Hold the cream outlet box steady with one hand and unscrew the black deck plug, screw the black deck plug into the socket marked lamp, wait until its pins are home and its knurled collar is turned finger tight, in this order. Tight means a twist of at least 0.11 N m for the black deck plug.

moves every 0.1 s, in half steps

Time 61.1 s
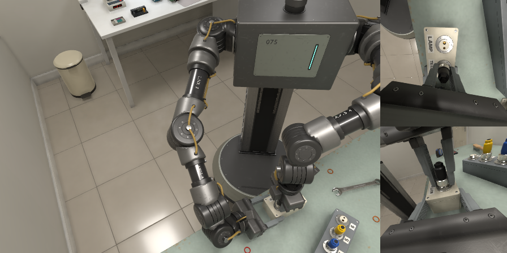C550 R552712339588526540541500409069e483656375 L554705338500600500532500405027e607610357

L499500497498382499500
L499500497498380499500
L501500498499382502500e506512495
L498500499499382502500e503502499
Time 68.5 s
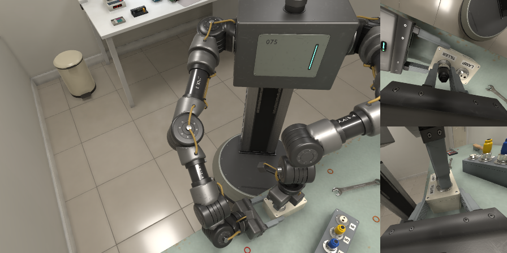C550 R552712339588526540541500409069e483656375 L554705338500600500574500568027e609614355

L498500499500382500500e500500500
L498500499500382500500e500500500
L498500499500384500500e500500500
L498500499500382500500e500500500
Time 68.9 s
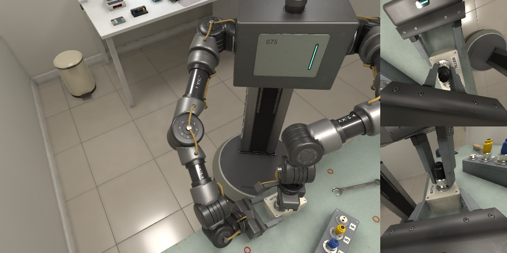C550 R552712339588526540541500409069e483656375 L554705338500600500500500600027e609614355

L498500499500382500500e502496501
L499500497500382500500e500502500
L499500497500382500500e500502500
L499500497500406500500
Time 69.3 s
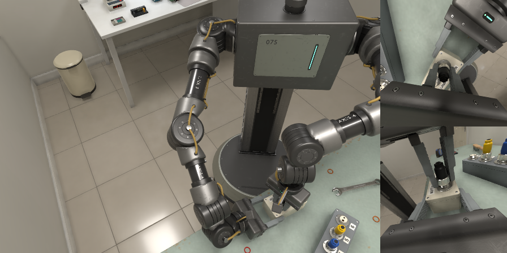C550 R552712339588525540541500409069e483656375 L554705338500600500427500568027e609614355

L499502497500450500500
hold
hold
L499502497500500500515
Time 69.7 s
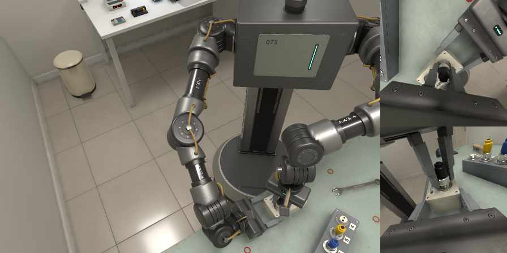C550 R552712339588526540541500409069e483656375 L554705338500600500419500558027e609615355

L499502497500500500510
hold
L500500500
hold
hold
